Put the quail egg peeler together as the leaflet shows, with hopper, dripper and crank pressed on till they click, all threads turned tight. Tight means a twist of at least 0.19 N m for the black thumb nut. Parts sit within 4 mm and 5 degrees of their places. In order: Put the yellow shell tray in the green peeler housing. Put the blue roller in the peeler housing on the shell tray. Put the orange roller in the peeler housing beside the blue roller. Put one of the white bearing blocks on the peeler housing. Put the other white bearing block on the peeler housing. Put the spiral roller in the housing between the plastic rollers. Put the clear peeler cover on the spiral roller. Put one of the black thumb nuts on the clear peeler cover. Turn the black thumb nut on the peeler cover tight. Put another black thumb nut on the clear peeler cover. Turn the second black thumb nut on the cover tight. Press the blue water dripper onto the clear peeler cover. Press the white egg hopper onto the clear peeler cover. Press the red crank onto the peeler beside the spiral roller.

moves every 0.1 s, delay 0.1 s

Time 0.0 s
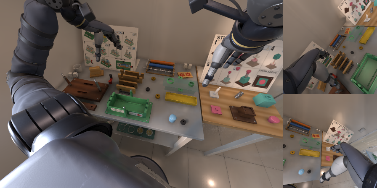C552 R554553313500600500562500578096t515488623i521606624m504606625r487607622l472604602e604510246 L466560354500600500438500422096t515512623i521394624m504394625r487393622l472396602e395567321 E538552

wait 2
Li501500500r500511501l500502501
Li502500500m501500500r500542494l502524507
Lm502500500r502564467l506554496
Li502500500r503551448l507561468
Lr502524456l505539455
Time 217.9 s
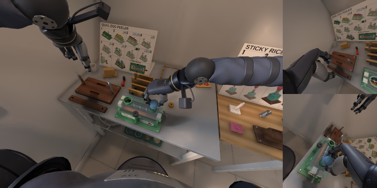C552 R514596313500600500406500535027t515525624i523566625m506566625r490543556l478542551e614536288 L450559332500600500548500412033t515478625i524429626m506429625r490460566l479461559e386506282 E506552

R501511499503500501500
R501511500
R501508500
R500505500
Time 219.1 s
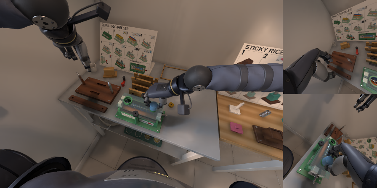C552 R514601313499600503406498534025t515525624i523566625m505566625r490543556l478542551e615540289 L450559332500600501548500412033t515478625i524429626m506429625r490460566l479461559e386507282 E506552

R500513501
R500516501
R500518501
R500500502
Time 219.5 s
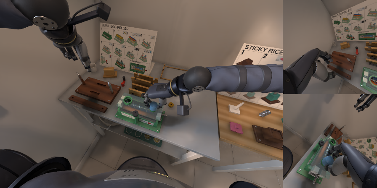C552 R514602314498600504406497535024t514525624i523565625m502563624r490543556l478542551e615540289 L450559332500600501548501412033t515478625i524429626m506429625r490460566l479461559e386507283 E506552

hold
hold
hold
hold
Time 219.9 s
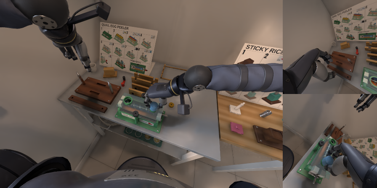C552 R514601313499600503406498534024t515525624i524565625m502563625r490543556l478542551e615540288 L450559332500600500548500412033t515478625i524429626m506429625r490460566l479461559e386507282 E506552

R500501501
Rt504534487i498483494m503484493
R500501500t501511498i499495499m501496499
R500500500t500499500i500501500m500501500
Rt499498500i499502500m499502500
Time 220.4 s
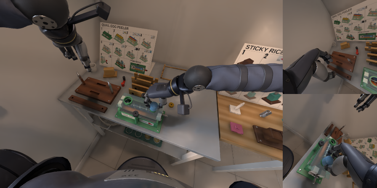C552 R514601313499600503406498534025t515524624i524566625m502563625r490543556l478542551e615540288 L450559332500600500548500412033t515478625i524429626m506429625r490460566l479461559e386506282 E506552

Rt500497500i500503500m499503500
Rt500496500i500504500m499504500
Rt500492500i500510500m501510500r500499502l500499501
Rt500495500i500507500m503509500r500498506l501498505
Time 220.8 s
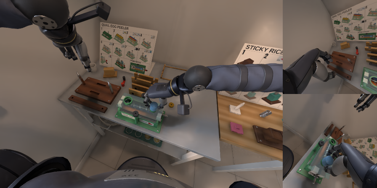C552 R514601313499600503406498535033t515521624i524569625m501567625r490543556l478542551e615540288 L450559332500600500548500412033t515478625i524429626m506429625r490460566l479461559e386506282 E506552

Rt500498500r500498504l500498504
R500497500t500501500m503502500r500499506l501498504 L499501502t500504500i500496500m500496500
R500487500m502501500r500499505l500499505 L496506509500503500500t500512500i500487500m500487500
R502478500500501500500 L491511517500506501500t500518500i500482500m500482500
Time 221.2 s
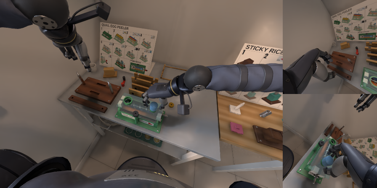C552 R514601313499600503406498534045t515516624i524576626m504576625r490541561l478539555e615540288 L450559332500600500548500412035t515478625i524428626m506429625r490460566l479461559e386507282 E506552

R505477501500503499500m501500500 L484518529500509502500
R511481503499506499500m501500500r500500501 L480522538500511502500
R522487507499511500500 L478525542500513502500
R534492510499516500500e522498473 L478526542501513502500
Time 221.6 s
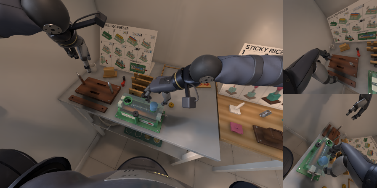C552 R517592313500600502408499539045t515517624i524576626m506576625r490540565l478539559e617536285 L444566344498600500537501407069t515495625i524411626m506411625r490460566l479461559e382514284 E506552

R545495512499522500500e525499465 L479526542501513502500e491525505
R551495514499526500500e526500461 L479525542501513502500
R553494515499528500500 L478526543501513502500
R551494515499526500500 L478526543501513502500e500519510
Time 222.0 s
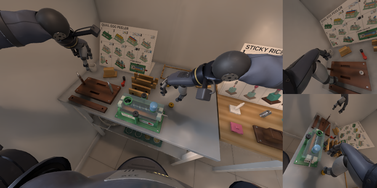C552 R534589318500600501424499565045t515517624i524576626m506576625r490540566l478539559e627536271 L435578362495600500518501402071t515496625i524411626m506411625r490460566l479461559e379524286 E506552

R542496513499521499500 L477526543501513502500e501519511
R531497509499516499500 L477526543501513502500e505516514
R517498505500509499500 L478526543501514502500
R506500502 L478525543501514502500
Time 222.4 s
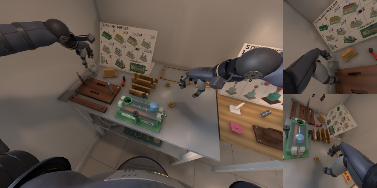C552 R553587324500600500449500586045t515517624i524576626m506576625r490540566l478539559e633538259 L425589380492600501498501400071t515496625i524411626m506411625r490460566l479461559e380531291 E506552

R501500501500501499500 L478525544501513502500
L478525544501513502500
L479525543501513502500
L481523540501512502500
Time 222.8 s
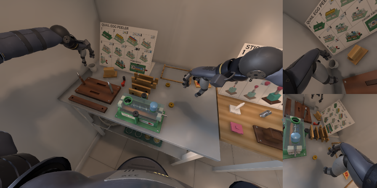C552 R555587324500600500452500588045t515517624i524576626m506576625r490540566l478539559e633538258 L416599397489599502481500402071t515496625i524411626m506411625r490460566l479461559e386538301 E506552

L485518531501509501500
L490511521501506500500
L495505510501504500500
L499502504
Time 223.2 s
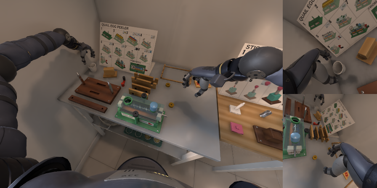C552 R554587324501600500452501588045t515517624i524576626m506576625r490540566l478539559e633538258 L408608412488599504465500406071t515496625i524411626m506411625r490460566l479461559e396547310 E506552

hold
hold
hold
L500501500
L500511500500499501500
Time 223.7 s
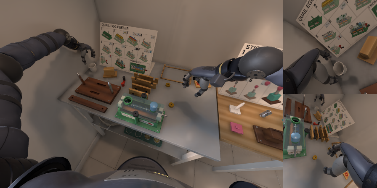C552 R554587324501600500452501588045t515517624i524576626m506576625r490540566l478539559e633538258 L408609413488599505463500407071t515496625i524411626m506411625r490460566l479461559e397549311 E506552

L500522501e504506503
L500527501
L500525500
L501520500
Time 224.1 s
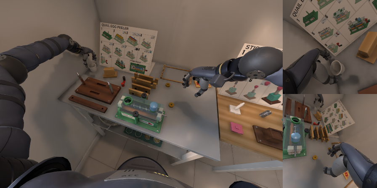C552 R554587324501600500452501588045t515517624i524576626m506576625r490540566l478539559e633538258 L408616414487599505464500407071t515496625i524411626m506411625r490460566l479461559e399552312 E506552

L500515500t500497500i500503500m500504500
L500508500t500496500i500504500m500505500
Lm500505500
Lt500497500i500504500m500505500
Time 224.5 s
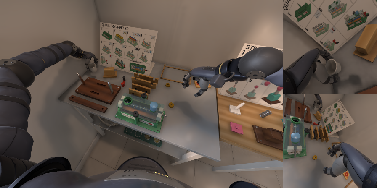C552 R554587324501600500452501588045t515517624i524576626m506576625r490540566l478539559e633538258 L408623414487599505464500407066t515494625i524413626m506414625r490460566l479461559e400555313 E506552

L500500499t500497500i500504500m500505500
Lt500497500i500504500m500505500
Lt500497500i500505500m500505500
Lt500496500i500505500m500505500
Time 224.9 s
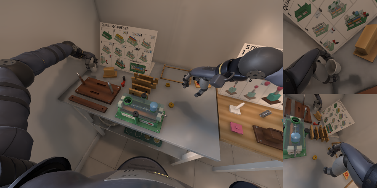C552 R554587324501600500452501588045t515517624i524576626m506576625r490540566l478539559e633538258 L408623414487599505464500407057t515491625i524418626m506420625r490460566l479461559e400555313 E506552

Li500505500m500505500
Lt500496500i500505500m500505500
L500500500t500501500i500506500m501500500
Li500506500
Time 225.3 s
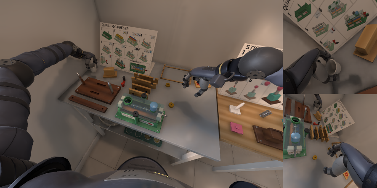C552 R554587324501600500452501588045t515517624i524576626m506576625r490540566l478539559e633538258 L408623414487599505464500407050t515489625i524423626m506424626r490460566l479461559e400555313 E506552

Lt500494499i500503499m500504499
Lt501480497i499506498m499509497r500500498l500499498
Lt502470494i499511497m499514496r500500497l501500497
Lt502470494i498513497m500514496l501500497
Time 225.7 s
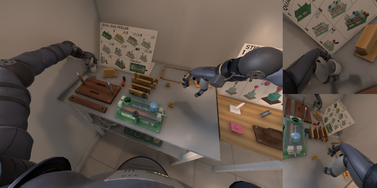C552 R554587324501600500452501588045t515517624i524576626m506576625r490540566l478539559e633538258 L408623414487599505464500407047t515488624i524426625m506425625r490460566l479461559e400555313 E506552

Lt502470494i498516497m500516496r500500497l501499498
L500500500500499500500r500500497l501500498
Ll500500498
Lm500515495r500500497l500500498
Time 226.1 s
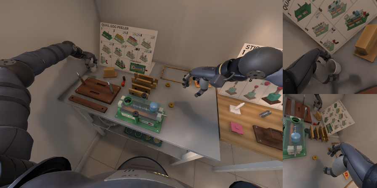C552 R554587324501600500452501588045t515517624i524576626m506576625r490540566l478539559e633538258 L408623414487599505465500406045t515486624i524426625m506426625r490460562l479460556e400555313 E506552

L500497500
L500488499r500499497l500499498
L501479498
L504476495
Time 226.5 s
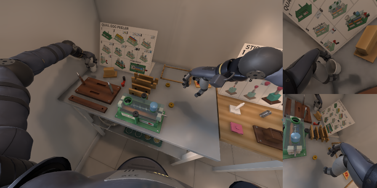C552 R554587324501600500452501588045t515517624i524576626m506576625r490540566l478539559e633538258 L408622414487599505465500406045t515487624i524427625m506426625r490460559l479460553e400554312 E506552

L510478489r500499498l500499498
L518480479e482475486
L525481470
L530480463r499498499
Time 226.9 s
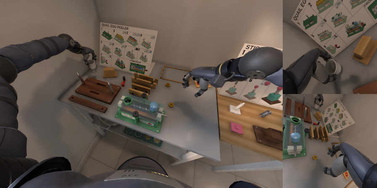C552 R554587324501600500452501588045t515517624i524576626m506576625r490540566l478539559e633538258 L413612409486599505465500406045t515487624i524427625m506426625r490459557l478459551e394546308 E506552

L533479460
L534479460
L534479460
L534479460
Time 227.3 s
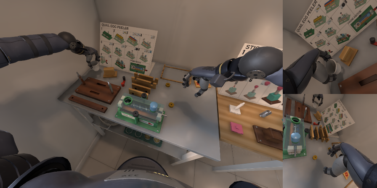C552 R554587324501600500452501588045t515517624i524576626m506576625r490540566l478539559e633538258 L426603393486599506465501406045t515487624i524427625m506426625r490457556l478458551e385537300 E506552

L534479461e494486489
L534478461e496487491
L535478460499501500500e498488493
L535481460e501488496
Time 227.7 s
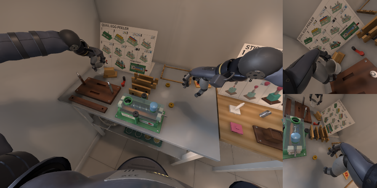C552 R554587324501600500452501588045t515517624i524576626m506576625r490540566l478539559e633538258 L441594375487599506465501406045t515487624i524427625m506426625r490457556l478458551e382531294 E506552

L535484460e503488499
L536491458e506489503
L536498457e512489508
L537502458
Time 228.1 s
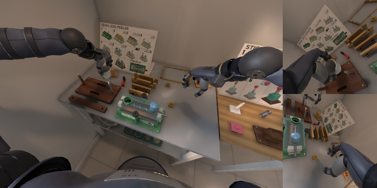C552 R554587324501600500452501588045t515517624i524576626m506576625r490540566l478539559e633538258 L456588357487599506464501407045t515487624i524427625m506426625r490457556l478458551e383527293 E506552

L537503458
L536505457
L535505459e529486520
L531505464e531486519
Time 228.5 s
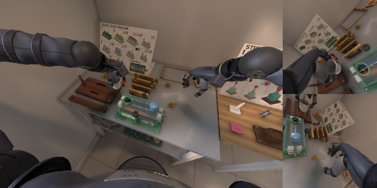C552 R554587324501600500452501588045t515517624i524576626m506576625r490540566l478539559e633538258 L471589339487599506464500407045t515487624i524427625m506426625r490457556l478458551e391522299 E506552

L525506471e529490517
L517508480
L510508488
L504505494
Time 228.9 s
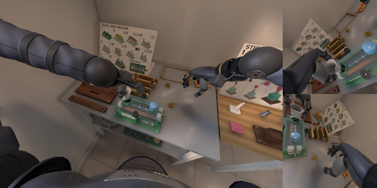C552 R554587324501600500452501588045t515517624i524576626m506576625r490540566l478539559e633538258 L482592326486599506464500407045t515487624i524427625m506426625r490457556l478458551e402518307 E506552

L501502498
hold
hold
L501506501501500500500
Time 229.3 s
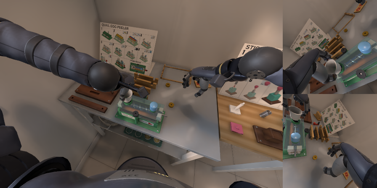C552 R554587324501600500452501588045t515517624i524576626m506576625r490540566l478539559e633538258 L483593325487599505464500407045t515487624i524427625m506426625r490457556l478458551e405518308 E506552

L502512502502500501500
L501512502
L500509501
L500506499
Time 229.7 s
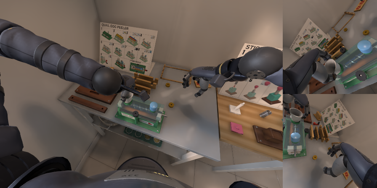C552 R554587324501600500452501588045t515517624i524576626m506576625r490540566l478539559e633538258 L484597325486599507464501407043t515485624i524427625m506427625r490457556l478458551e406520310 E506552

hold
hold
hold
L499501500t504459487i497521494m499520492
L499503500t505454484i497523493m499523491
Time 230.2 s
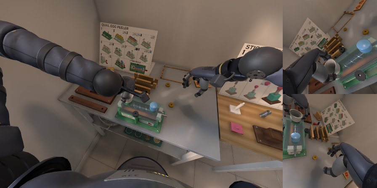C552 R554587324501600500452501588045t515517624i524576626m506576625r490540566l478539559e633538258 L484598325486599507464501407043t515485624i524427625m506427625r490457556l478458551e407521311 E506552

L500505500t505452482i497526492m499525490
L500506500
L499507499t505452482
L500509500
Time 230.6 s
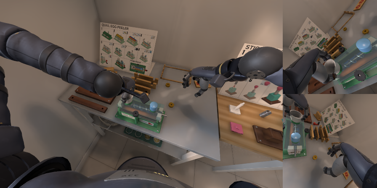C552 R554587324501600500452500588045t515517624i524576626m506576625r490540566l478539559e633538258 L484600326486599507464502407041t514485624i524429625m504428625r490457556l478458551e407522312 E506552

L500511500
L500511501
L499511500
L498513500
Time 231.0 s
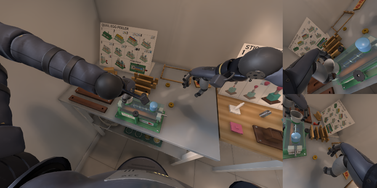C552 R554587324501600500452500588045t515517624i524576626m506576625r490540566l478539559e633538259 L484601326486599508464502407038t514483624i524430625m504429624r490457556l478458551e408523313 E506552

L499511501e503503503
L499512501
L499514501
L499516501
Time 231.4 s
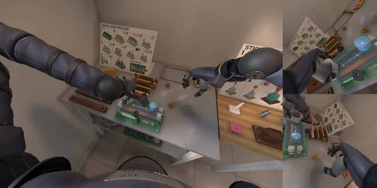C552 R554587324501600500452500588045t515517624i524576626m506576625r490540566l478539559e633538259 L484603326486599508464503407035t514481624i524431625m504431624r490457556l478458551e408524314 E506552

L499517501
L500501502499500500500
hold
hold
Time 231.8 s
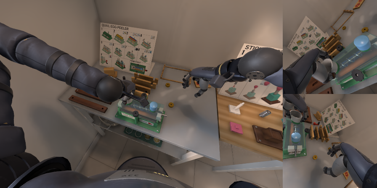C552 R554587324501600500452501588045t515517624i524576626m506576625r490540566l478539559e633538258 L484604325486599508464502407035t514482624i524431625m504432624r490457556l478458551e408524313 E506552

L500500501
hold
hold
L500500501499500501500t504464489i498516495m501515495
L500499501t501487498i499506499m501505499
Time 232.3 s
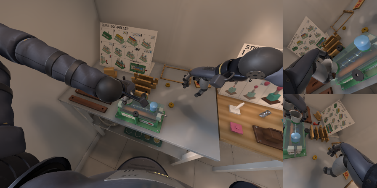C552 R554587324501600500452500588045t515517624i524576626m506576625r490540566l478539559e633538258 L484604325486599508464503407035t514482624i524431625m504432624r490457556l478458551e408525313 E506552

Lt500501500i500499500m500499500
L500499500t500502500i499498500m500498500
Lt500502500i500497500m499497500
Lt500503500i500496500m500496500
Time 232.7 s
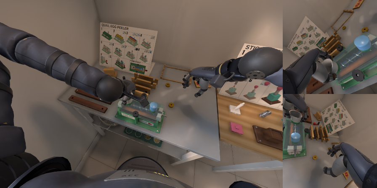C552 R554587324501600500452501588045t515517624i524576626m506576625r490540566l478539559e633538258 L484604325486599508464502407041t515485624i524429625m504430624r490457556l478458551e408524313 E506552

Lt500509499i500487500m501487500r500502504l500501504
Lt500510500i499485500m502485501r500501504l500501503
Lt500507500r500502507l501502506
Lt500502500l500500503
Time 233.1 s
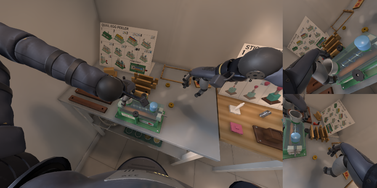C552 R554587324501600500452501588045t515517624i524576626m506576625r490540566l478539559e633538258 L484603325486599507464502407063t515494624i524416625m505416625r490459559l478460554e408524313 E506552

Lr500500504l500500503
Lr500500502l500500502
R499501501t500505500i500495500m500496500 L500498500r500500502
R491503505500497500500m500495500 L500487500
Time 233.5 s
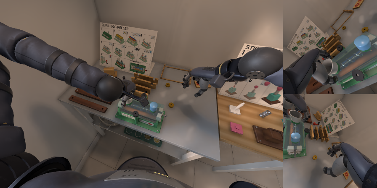C552 R554587324501600500452501588044t515517624i524576626m506576625r490540566l478539559e633538258 L484603325486599507464502407066t515494624i523413625m506413625r490459564l478460558e408524313 E506552

R482505510501494499500t500502500i500499500m500499500 L499475500r500500502l501500501
R470508516502491499500t501509498i499496499m500496499r500500499l501500499 L497471502m501499500
R460512521502488499500t500503500i500497500m500498500r500500501l501500500 L494474504499500499500e487485485
R456513525502486499500t501510498i499493499m500494499r500500498l501501498 L488481509499502498500l500501501
